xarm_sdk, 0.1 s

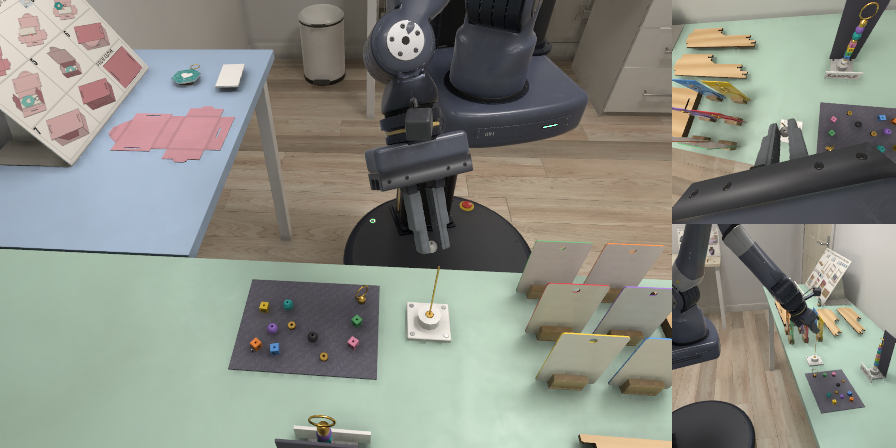R 486 -260 160, 61 7 -79, 12 -99 1, 14. Camera 819 -419 566, -69 9 -72, 18 98 -4
arm.set_servo_cartesian([485.6, -260.2, 160.4, 179.3, -37.8, 7.3])
arm.set_gripper_position(106)

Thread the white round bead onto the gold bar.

arm.set_servo_cartesian([493.2, -257.9, 159.4, 179.3, -37.8, 7.3])
arm.set_gripper_position(76)
